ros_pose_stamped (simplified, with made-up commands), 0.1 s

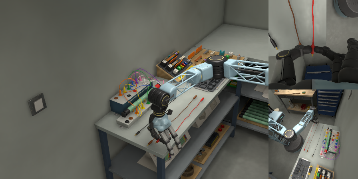R 684 286 42, 2 -1 -100, -96 28 -2, 4, tips 0 -16 158, 30 113 166, 0 12 160, -30 113 166. Base. Camera 131 1331 1099, 47 -71 -52, -86 -51 -7
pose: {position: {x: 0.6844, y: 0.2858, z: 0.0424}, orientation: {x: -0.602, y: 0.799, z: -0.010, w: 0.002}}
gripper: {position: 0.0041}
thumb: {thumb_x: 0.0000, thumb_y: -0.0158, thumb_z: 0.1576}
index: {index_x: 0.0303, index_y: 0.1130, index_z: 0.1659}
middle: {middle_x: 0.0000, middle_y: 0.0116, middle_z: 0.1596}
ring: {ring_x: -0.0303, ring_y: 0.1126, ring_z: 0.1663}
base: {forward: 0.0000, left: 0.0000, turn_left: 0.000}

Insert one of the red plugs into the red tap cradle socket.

pose: {position: {x: 0.6952, y: 0.2573, z: 0.0682}, orientation: {x: -0.645, y: 0.762, z: -0.037, w: 0.037}}
gripper: {position: 0.0000}
thumb: {thumb_x: 0.0000, thumb_y: -0.0078, thumb_z: 0.1536}
index: {index_x: 0.0303, index_y: 0.1121, index_z: 0.1671}
middle: {middle_x: 0.0000, middle_y: 0.0006, middle_z: 0.1536}
ring: {ring_x: -0.0303, ring_y: 0.1109, ring_z: 0.1672}
